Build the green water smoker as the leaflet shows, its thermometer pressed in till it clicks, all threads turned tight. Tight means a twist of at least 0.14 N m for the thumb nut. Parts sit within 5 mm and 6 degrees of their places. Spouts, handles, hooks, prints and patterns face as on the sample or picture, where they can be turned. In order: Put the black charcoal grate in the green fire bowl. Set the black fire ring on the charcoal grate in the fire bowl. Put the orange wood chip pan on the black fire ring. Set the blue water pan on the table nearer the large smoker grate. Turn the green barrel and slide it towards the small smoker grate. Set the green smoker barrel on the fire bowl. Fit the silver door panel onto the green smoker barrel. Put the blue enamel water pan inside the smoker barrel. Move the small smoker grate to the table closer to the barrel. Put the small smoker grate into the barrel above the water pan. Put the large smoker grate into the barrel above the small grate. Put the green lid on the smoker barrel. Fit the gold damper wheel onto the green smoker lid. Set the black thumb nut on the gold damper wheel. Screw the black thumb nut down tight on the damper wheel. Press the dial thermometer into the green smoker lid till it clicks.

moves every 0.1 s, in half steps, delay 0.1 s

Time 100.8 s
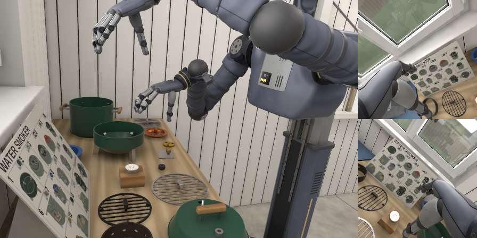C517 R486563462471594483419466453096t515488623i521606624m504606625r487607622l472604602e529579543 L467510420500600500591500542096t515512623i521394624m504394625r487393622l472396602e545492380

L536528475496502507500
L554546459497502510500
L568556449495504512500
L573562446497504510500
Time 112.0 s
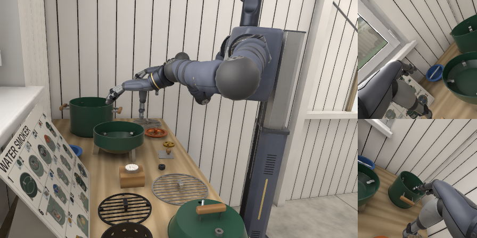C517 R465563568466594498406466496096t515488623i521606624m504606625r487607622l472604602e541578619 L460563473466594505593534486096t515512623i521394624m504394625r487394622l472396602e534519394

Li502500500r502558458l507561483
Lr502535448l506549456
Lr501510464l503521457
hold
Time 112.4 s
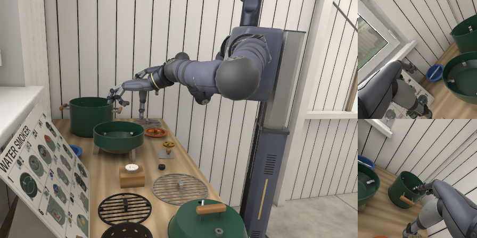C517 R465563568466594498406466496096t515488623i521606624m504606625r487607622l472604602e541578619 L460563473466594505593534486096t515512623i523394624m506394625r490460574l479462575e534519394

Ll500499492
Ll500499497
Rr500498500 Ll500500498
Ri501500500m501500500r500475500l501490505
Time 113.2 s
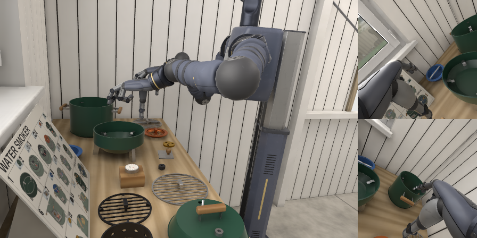C517 R465563568466594498406466496096t515488623i523605624m506606625r489543591l477548596e541578619 L460563473466594505593534486096t515512623i523394624m506394625r490460567l478461560e534519394

hold
Rr501500498l500501492
R502504501501498498500t500505501i500492501m500495500r500501496 L501502496500498500500t500495501i500508501m500505500
R506520502502494491500t500512501i500485501m500488500r500501496l500500498 L504514483499492494500t500488501i500515501m500512500
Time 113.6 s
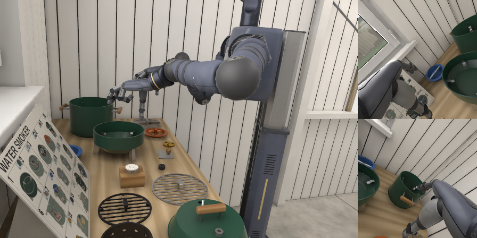C517 R465563568466594499406466495096t515489623i523603625m506605625r490540569l479539561e541578620 L460563473466594505593534486096t515511623i523397625m506395625r490460567l478461560e534519393

R513540506501492486500t500513501i501486500m500488500 L506530464500488490500t500488501i501514500m500512500
R519562508502488481500t500513500i501489500m500488500 L510546444502484488500t500487500i501511500m500512500
R525580510502486478500t500512500i500488500m500488500 L513556431501482486500t500488500i500512500m500512500
R528588513502488478500t500512500i500487500m500488500 L515562425501482486500t500488500i500513500m500512500
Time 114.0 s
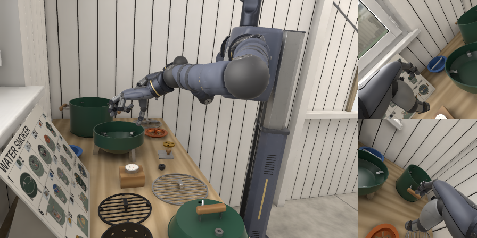C517 R468574570477597498403477488069t515504624i524587625m506590625r490540566l478539560e545578623 L462571464473596503596527495069t515496624i524413625m506410625r490460567l478461560e538517392

R529592516502490481500t500512500i500488500m500488500 L515564425500482487500t500488500i500512500m500512500
R529592516503490484500t500511500i500495500m501488500 L514564423500482487500t500489500i500505500m500512500
R529588516503490484500t500508500i500496500m501495500 L514564423500482487500t500491500i500504500m500505500
R527580514501490486500t500502500m500495500 L514566423500482487500t500498500m500505500
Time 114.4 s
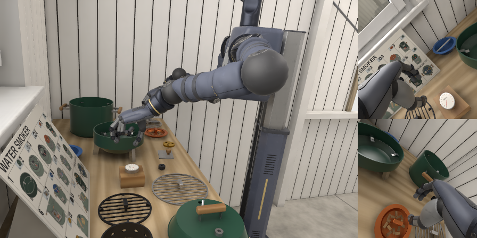C517 R475594573491600499402491480041t515519624i524574625m506575625r490540566l478539560e557577629 L466585447483598501598517509041t515481624i524426625m506425625r490460567l478461560e547514390

R522568511502492488500t500498500i500499500m500499500 L514566423500484487500t500501500i500501500m500501500
R516550508502494491500t500509498i499495499m500494498r500500498l501500499 L514566423500484487500t500491498i499505499m500506498r500500498l501500499
R511534506t500501500i500499500m500499500r500500499l501500500 L514564426500482487500t500499500i500501500m500501500r500500499l501500500
R506518502500498497500t501510498i500495499m500495499r500500499l500501499 L512558432502484488500t501491498i500505499m500505499r500500498l501500499
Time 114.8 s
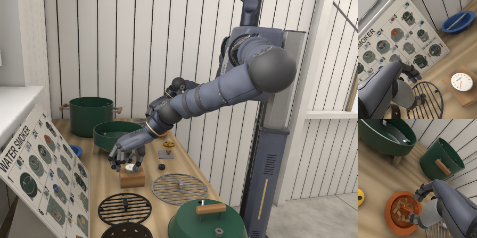C517 R480608575499600500403499474031t515524624i523570625m507570624r490540565l479539559e565575632 L470601428493600500597506523030t515475624i523430625m506430624r490460566l479461559e550513389

Rt500498501i500502501m500502501r500500501l500500501 L510550444500486490500t500503501i500498501m501498501r500500501l500499500
L507536457499488492500l500500501
L506524471499492494500m500497501l500500501
Rt500498500i500501500 L501510486i500499500
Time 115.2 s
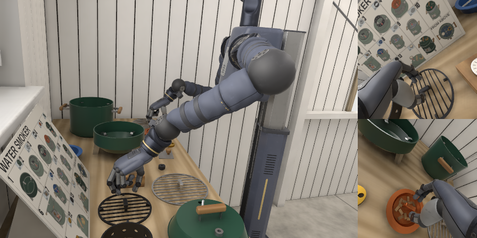C517 R480608575500600500403500474034t515523625i523571626m507572625r490540566l479539560e565575632 L472610418500600500595500532034t515478625i523429626m507428625r490460566l479461560e550513390

L501502496
L500500500500500500500
hold
L500504503t500494500i500506500m500505500
L500520503
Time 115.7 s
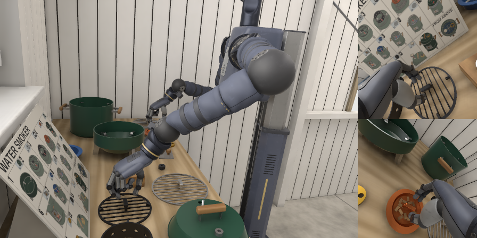C517 R480608575500600500403500474035t515522624i523572626m507572625r490540566l479539560e565575632 L472610418500600500595500532032t515477625i523430626m506429626r490460566l478461560e550514390

L500536503500498500500t500494500i500506500m500506500
L500540503t500495500i500506500m500506500
L499532502t500495500i500506500m500506500
L500518500t500495500i500507500m500506500
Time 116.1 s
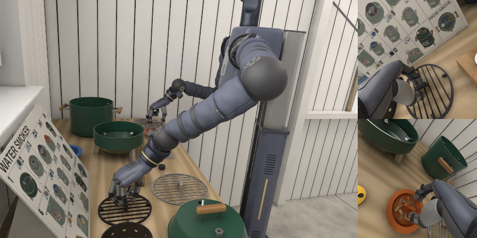C517 R480608575500600500403500474035t515522624i523572626m507572625r490540566l479539560e565575632 L472617418500600500595500533018t515470625i523437626m506436626r490460567l478461560e547517390

Lt500495500i500507500m500506500
Lt500495500i500501500m500500499
Lt500498499i500501499m500501499
Lt500492497i499506498m500505498r500500499l500500499
Lt501486495i498511497m500509497r500500497l501500497
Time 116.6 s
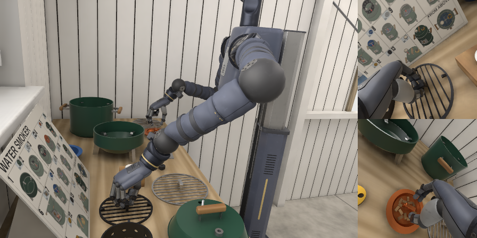C517 R480608575500600500403500474035t515522624i523572626m507572625r490540566l479539560e565575632 L472619418500600500595500533010t515466625i524441626m506440625r490460566l478461560e546519391

L500498500t502481493i498512496m500510496
Lm499508496r500500497l501499497
Lr500500497
Lr500500497l501500498
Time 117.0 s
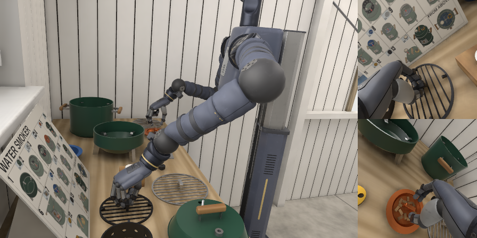C517 R480608575500600500403500474035t515522624i523572626m507572625r490540566l479539560e565575632 L472619418500600500595500533007t515465624i524444626m506443625r490460563l479460556e546518391

Lr500500497l500500498
hold
Lr500499497l500500498
hold
Lr500499498l500499498
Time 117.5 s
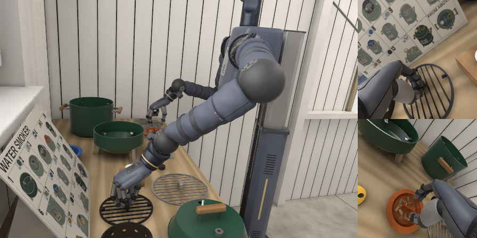C517 R480608575500600500403500474035t515522624i523572626m507572625r490540566l479539560e565575632 L472619418500600500595500533007t515465624i524444626m506443625r490459559l479460553e546518391

L500496500
hold
Lr500499499l500499499
hold
hold
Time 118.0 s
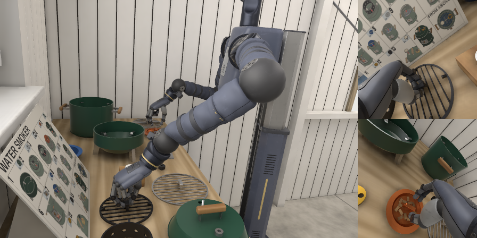C517 R480608575500600500403500474035t515522624i523572626m507572625r490540566l479539560e565575632 L472618418500600500595500533007t515465624i524444626m506443625r490458557l478459551e546518390

L500484503r500499499
L500460503
L496434517
L493418541
